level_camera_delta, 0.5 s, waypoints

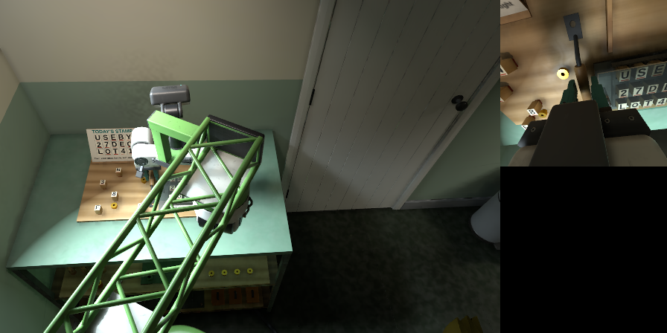R -333 1196 851, 0 100 0, 100 0 8, 29. Base. Camera 1266, 4 79 61, 100 -6 0

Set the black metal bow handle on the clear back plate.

R500509499500500500471 B500500500
